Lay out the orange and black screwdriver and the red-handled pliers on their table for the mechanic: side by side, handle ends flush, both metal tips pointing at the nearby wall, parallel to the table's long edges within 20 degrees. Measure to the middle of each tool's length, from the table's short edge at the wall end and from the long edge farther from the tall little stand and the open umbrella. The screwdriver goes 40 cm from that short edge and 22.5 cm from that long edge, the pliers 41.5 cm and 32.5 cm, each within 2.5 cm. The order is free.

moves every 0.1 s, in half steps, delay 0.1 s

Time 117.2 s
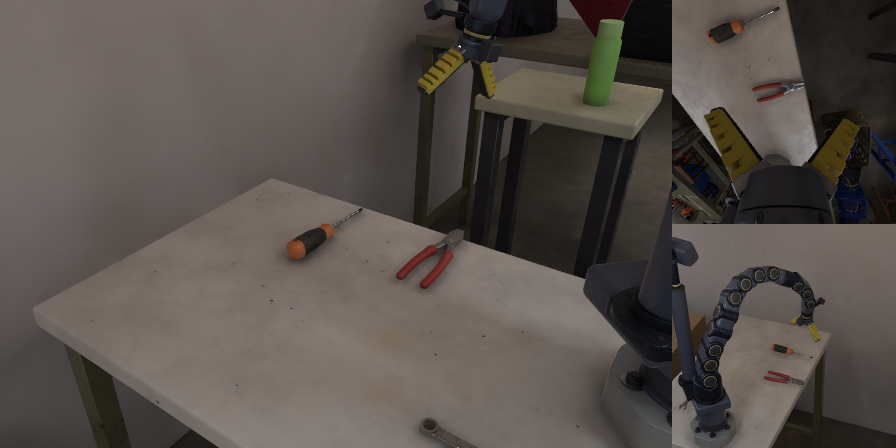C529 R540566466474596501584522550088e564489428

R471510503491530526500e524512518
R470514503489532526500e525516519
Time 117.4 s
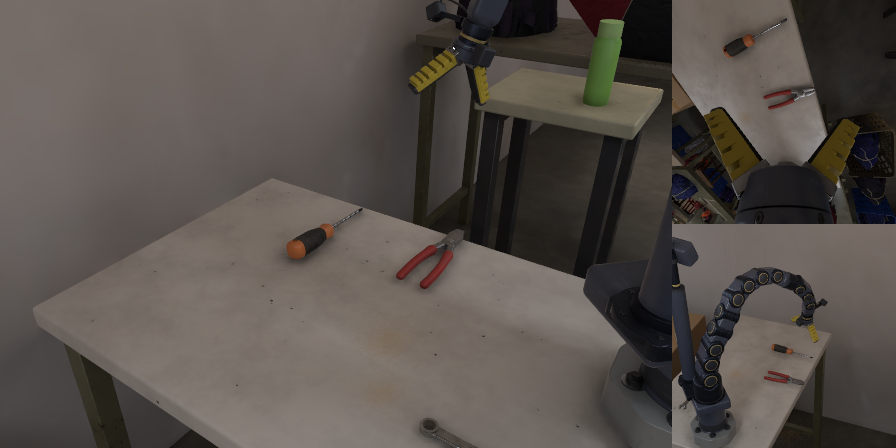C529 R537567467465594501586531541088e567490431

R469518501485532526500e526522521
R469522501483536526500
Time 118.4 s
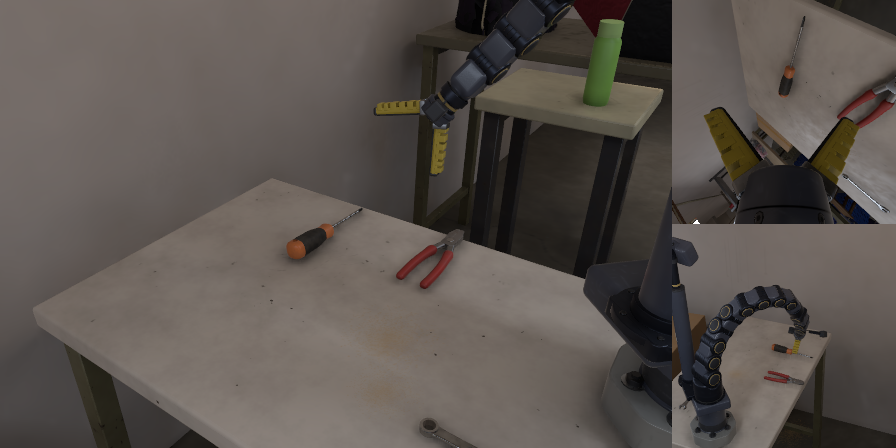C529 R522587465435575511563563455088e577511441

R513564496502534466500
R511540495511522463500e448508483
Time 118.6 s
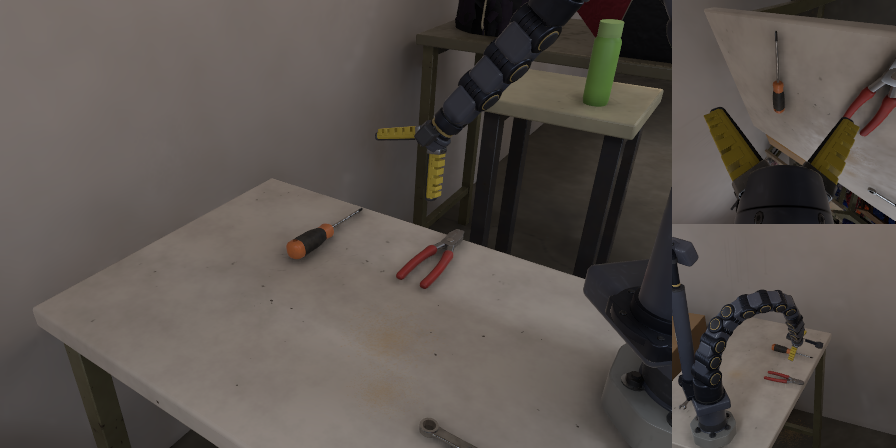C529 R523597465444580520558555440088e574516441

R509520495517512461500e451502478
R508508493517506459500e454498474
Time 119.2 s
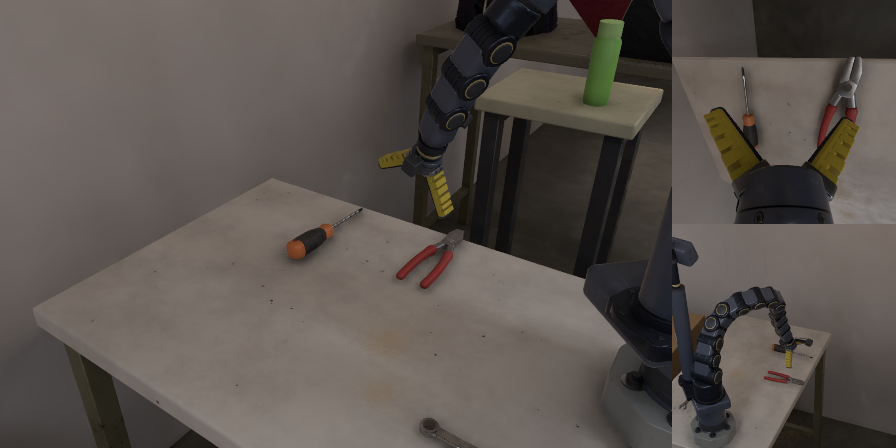C529 R526603462484591539569538439088e559517433

R516492472508500464500e467498475
R518490471506498467500e469500474
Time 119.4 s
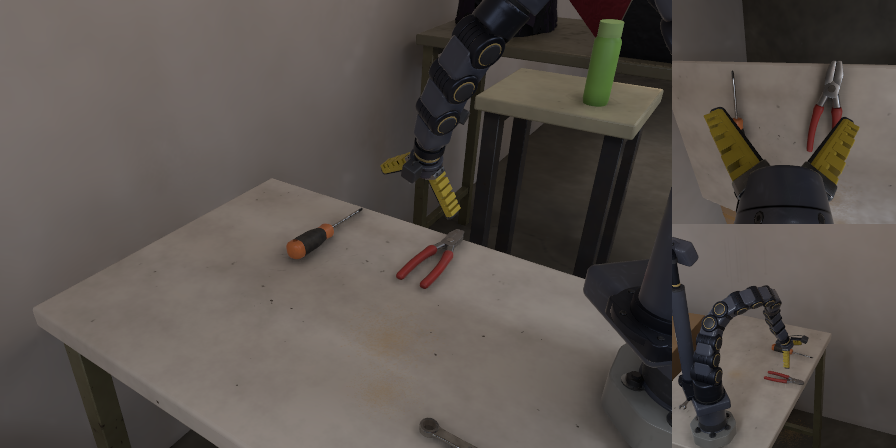C529 R528603459496591542574531440088e556517431

R518490469502498468500e474500477
R516490470501498470500e474500479
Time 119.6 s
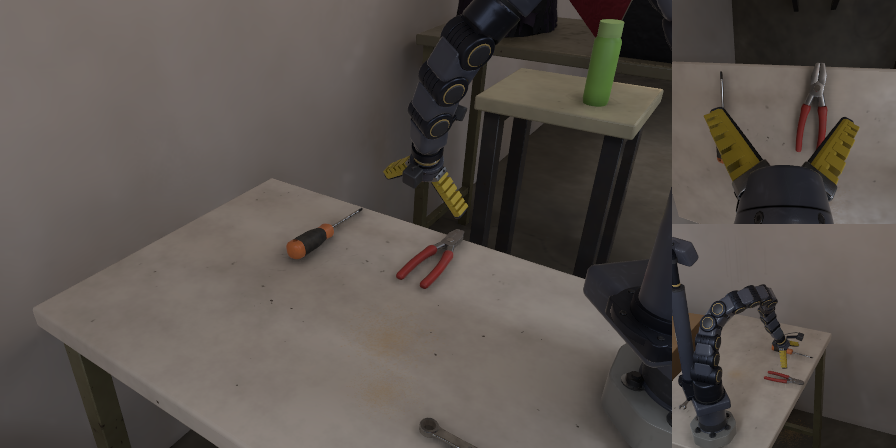C529 R530602456508589544577523440088e553517428

R517490474502498474500e477502480
R516492476501498477500e482502483
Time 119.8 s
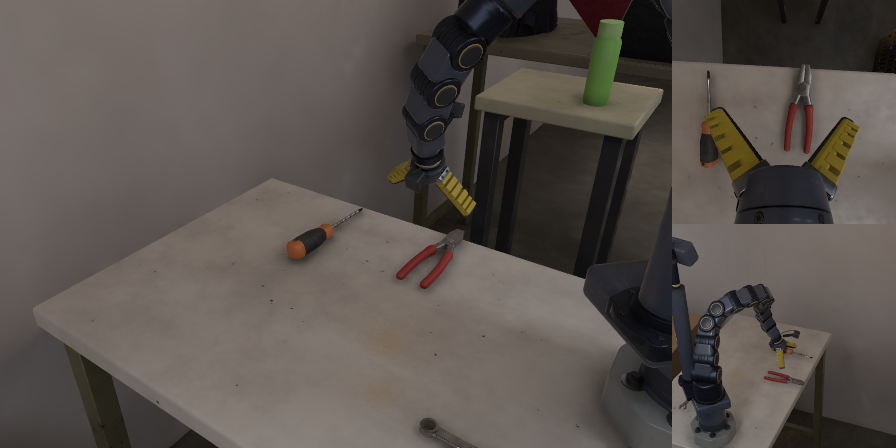C529 R532601452517588545579514441088e550517426

R512492477500498481500e485502486
R511492482502500485500
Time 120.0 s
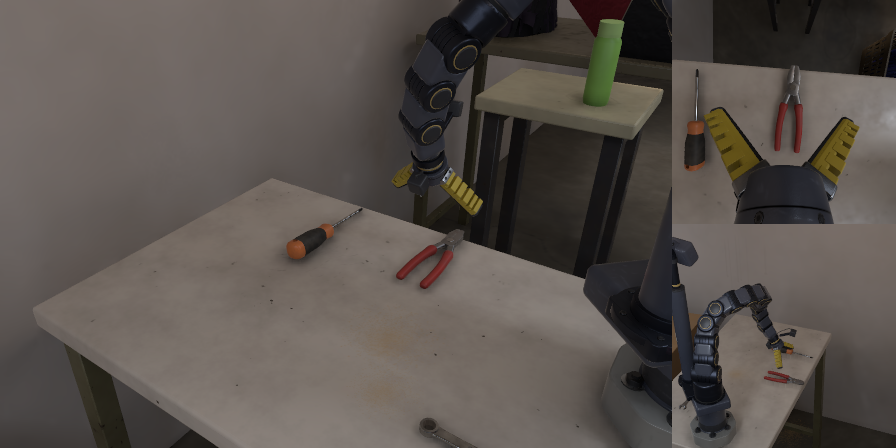C529 R534600449524586545581508442088e549517424

R507494487501500489500
R504496492500500492500
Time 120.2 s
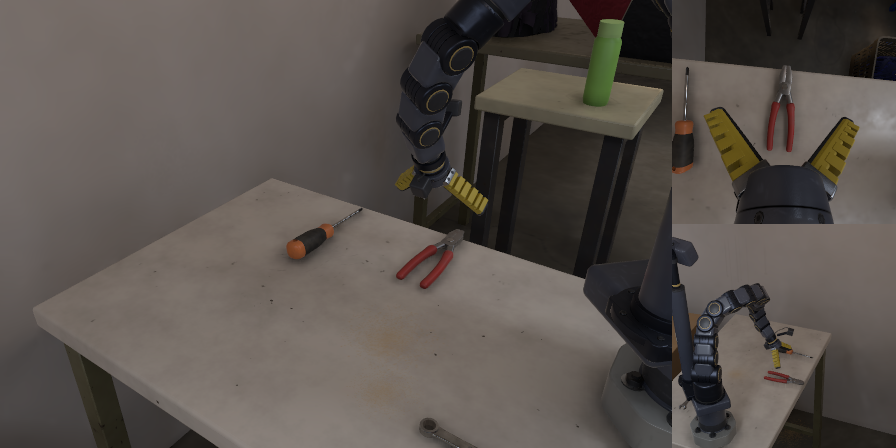C529 R535599447529584546581503442088e548517422

R503498495
hold
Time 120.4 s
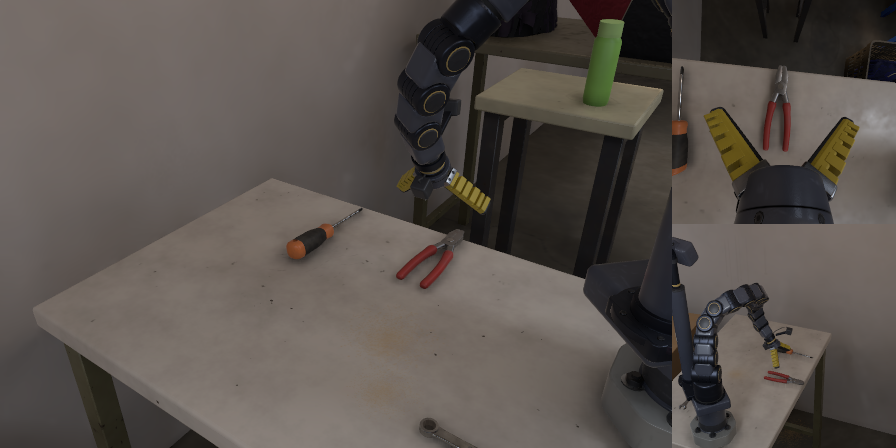C529 R536599446532583545581501442088e547517422

hold
R499514503500500500484
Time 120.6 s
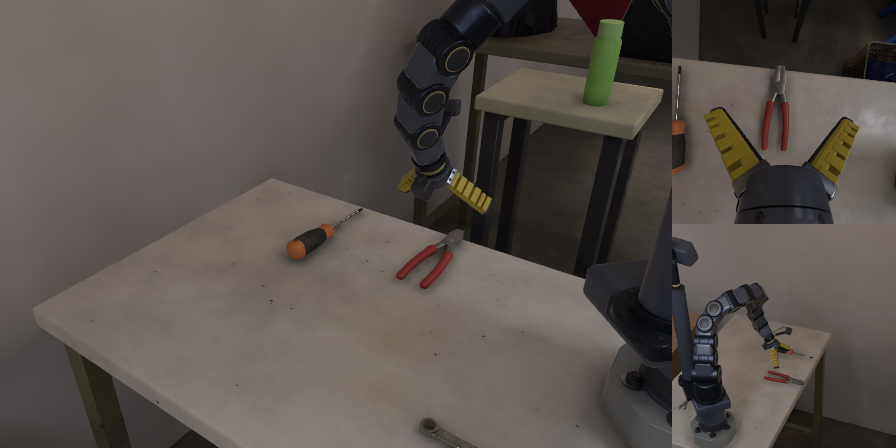C529 R536599446532583545581500442088e546517422

R497532505
R498550507
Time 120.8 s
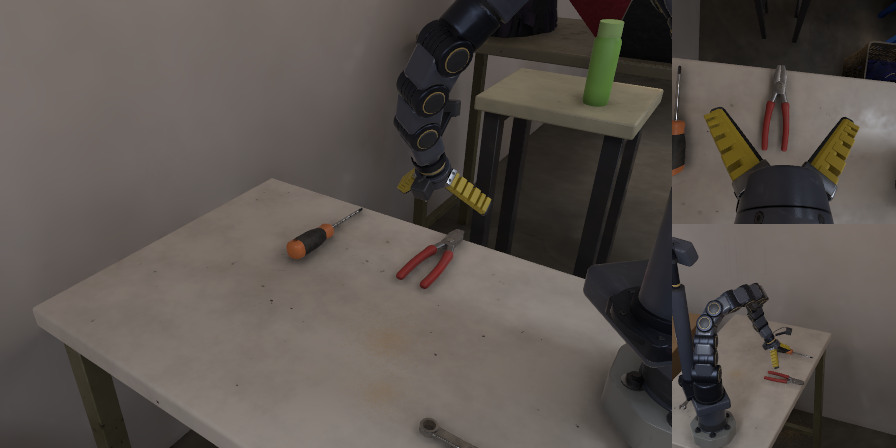C529 R536600446532583545581500442087e546518422

R498562507
R498566507500500500500
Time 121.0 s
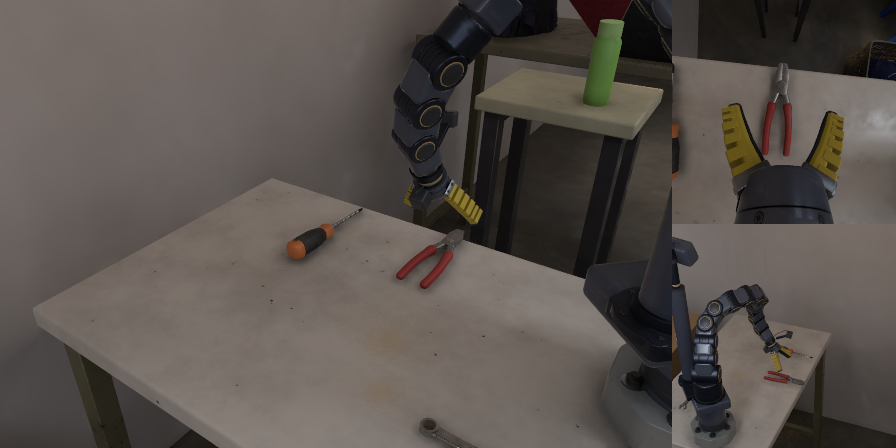C529 R535605447532583545581500442073e544522422

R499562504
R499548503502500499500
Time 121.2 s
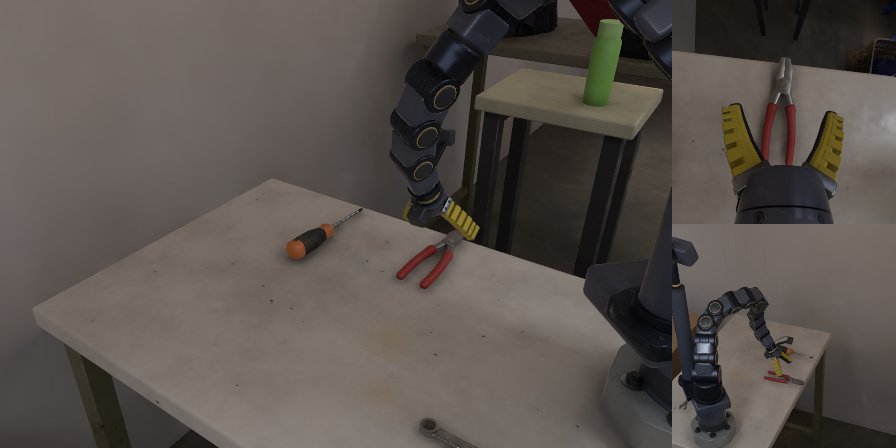C529 R535613448533583545581500442073e540528423

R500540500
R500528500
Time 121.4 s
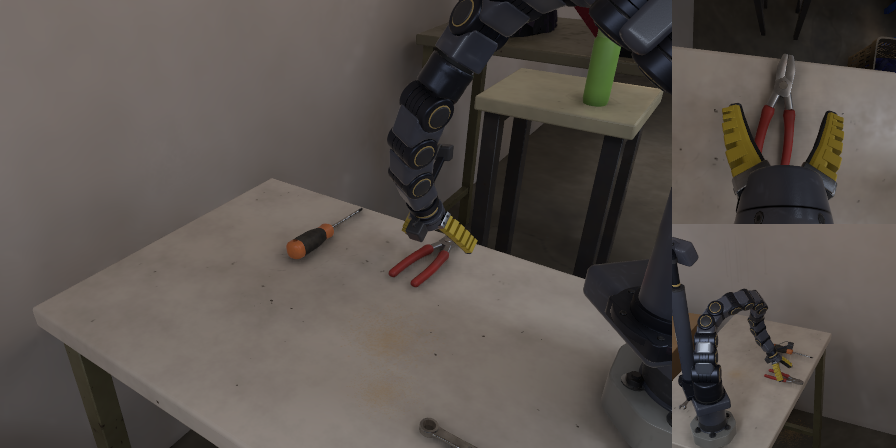C529 R535618448533583546581500442073e537533422

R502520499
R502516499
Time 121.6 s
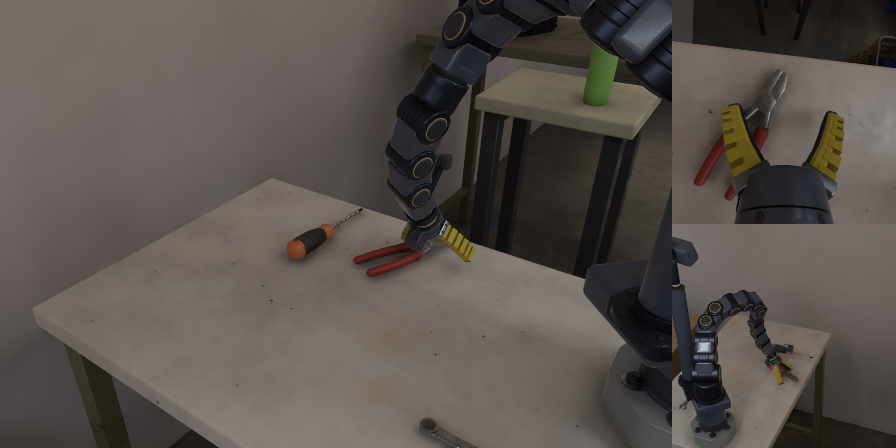C529 R535621448533582546581500442074e536535422

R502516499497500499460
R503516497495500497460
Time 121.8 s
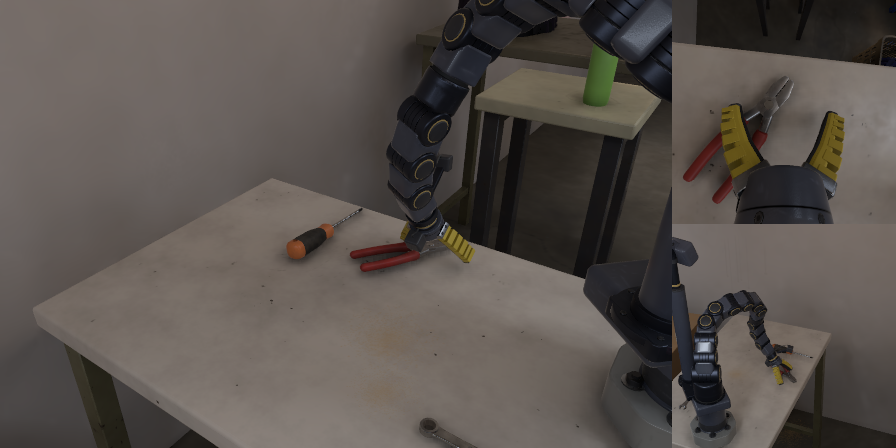C529 R534622448532582547581502442074e536535422

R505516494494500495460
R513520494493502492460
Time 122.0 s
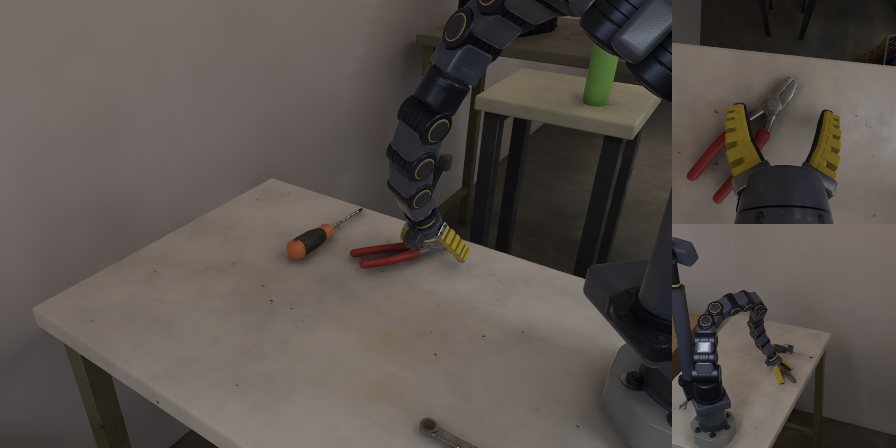C529 R533621449530583548582504442064e537535422

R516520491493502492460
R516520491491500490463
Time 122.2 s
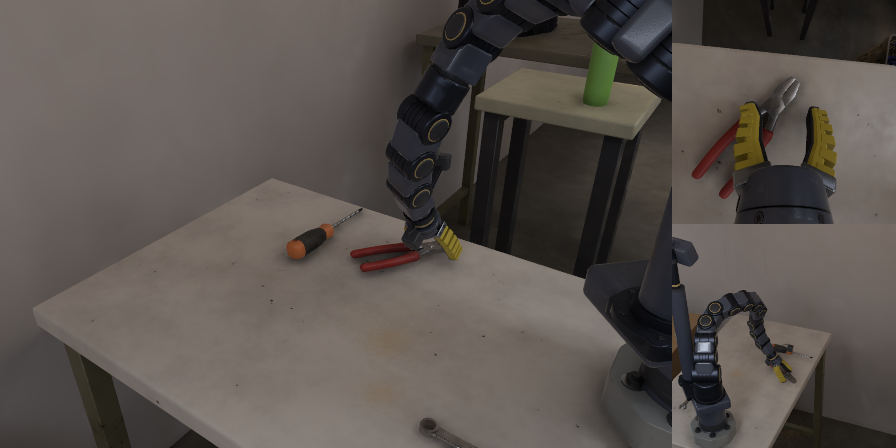C529 R533621449529582549581505442042e536535422

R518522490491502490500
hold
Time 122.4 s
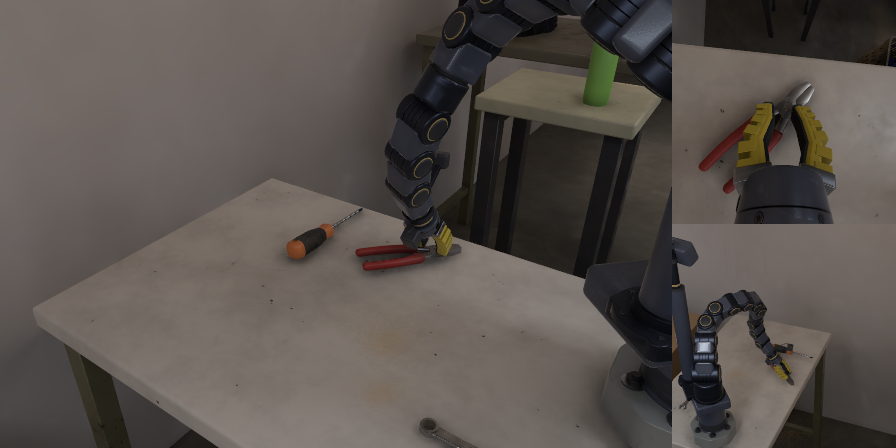C529 R533621449530582549582504443008e536535422

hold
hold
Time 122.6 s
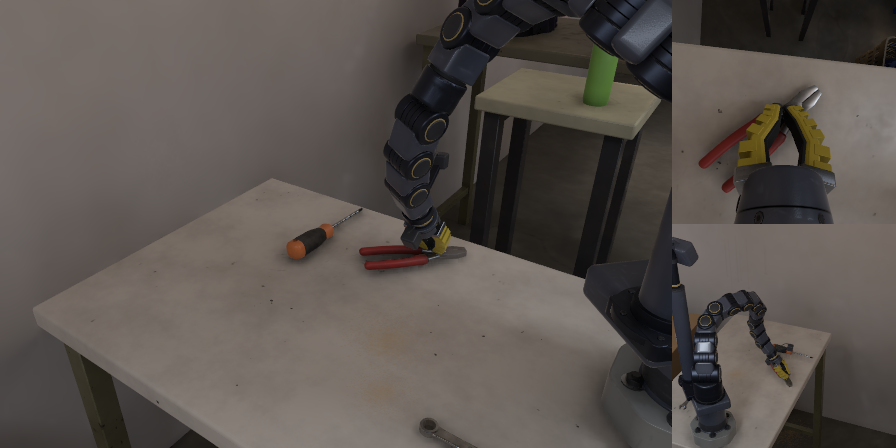C529 R533621449531582548582503443000e536535422

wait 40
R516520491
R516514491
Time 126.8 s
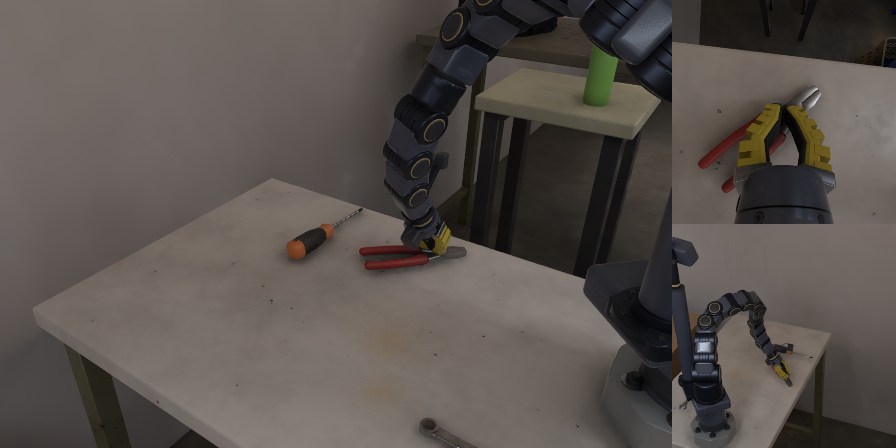C529 R533621449531582548582503443000e535535422

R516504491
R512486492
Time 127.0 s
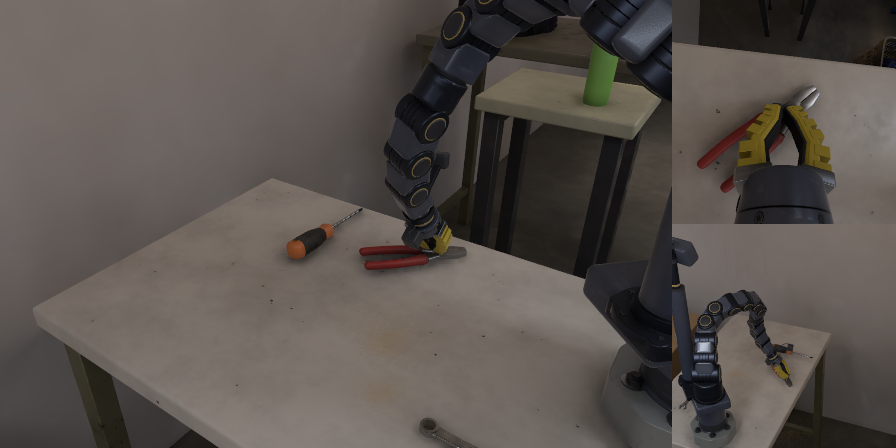C529 R534621449532582547582502442000e536535422

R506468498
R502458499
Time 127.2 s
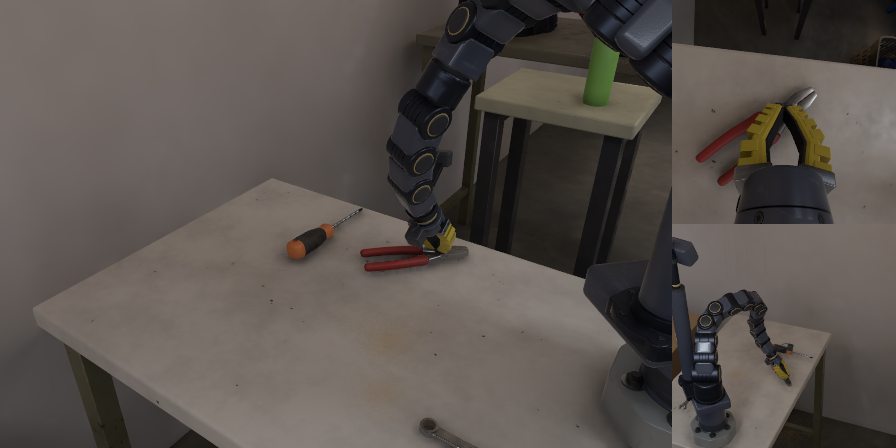C529 R535619448533583546581500442000e537534422

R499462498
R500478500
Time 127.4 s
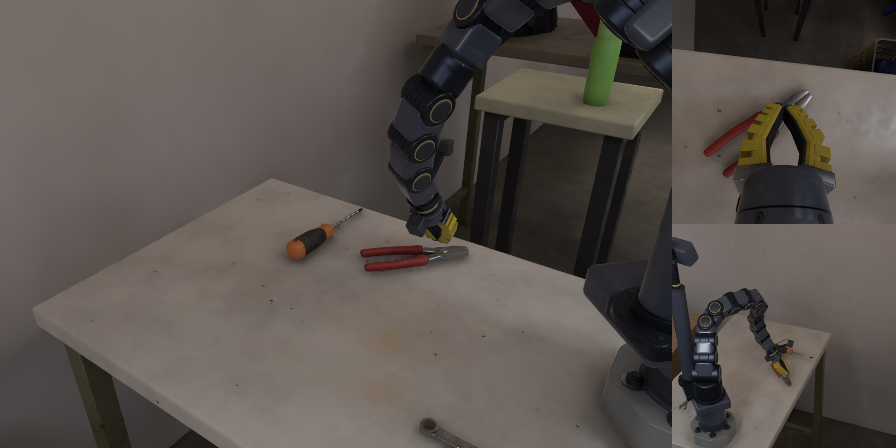C529 R535614448533583546581500442000e539530422

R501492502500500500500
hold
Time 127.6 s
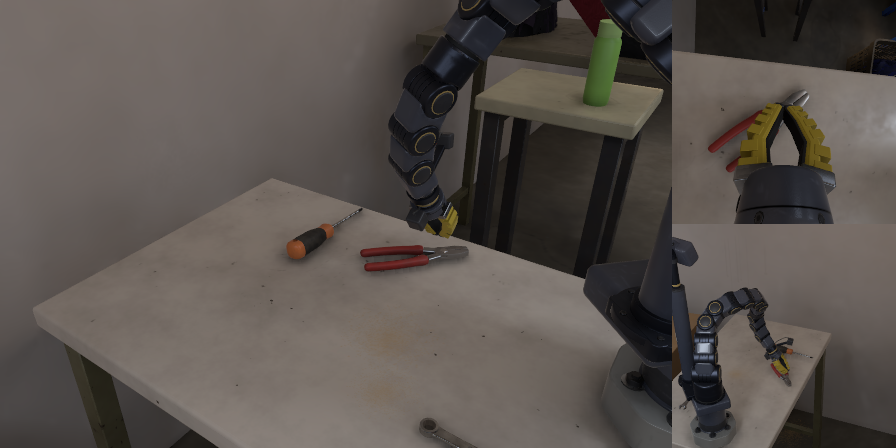C529 R535612448533583546581500442000e540528422

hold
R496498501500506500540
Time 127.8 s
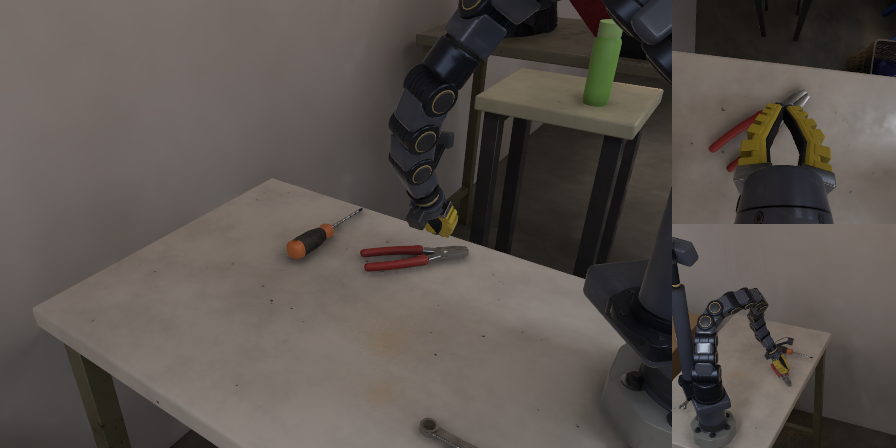C529 R535612448533583546581500442000e540528423

R494496500500514500540
R491494499498520501540e477494493
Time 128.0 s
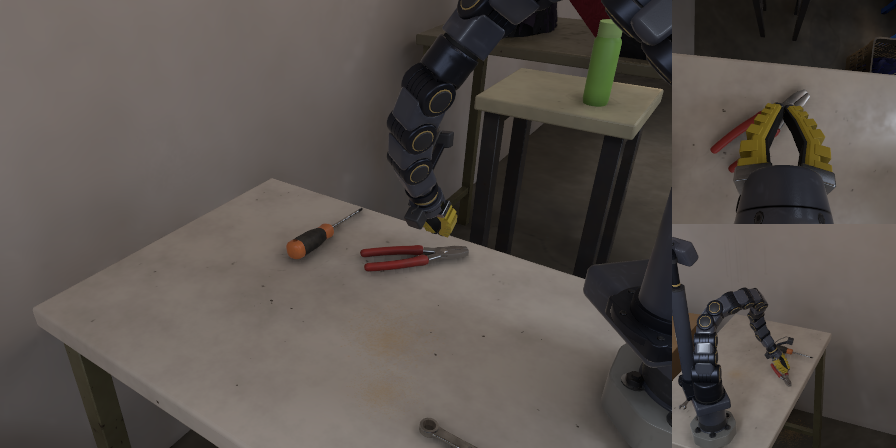C529 R534612448534583545579500439007e540528422

R489492497498524501540e468492491
R485490498498530501532e469496489
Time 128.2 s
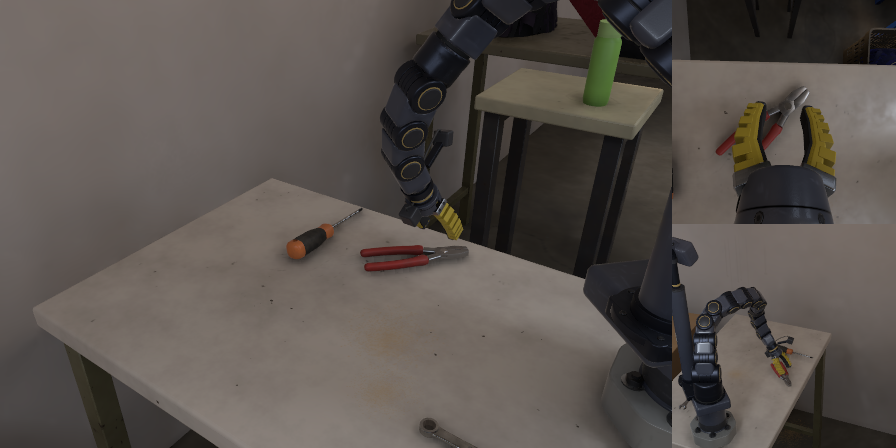C529 R533611448537583541574500433047e538527422

R484492497498532501500
R485492498501534502500
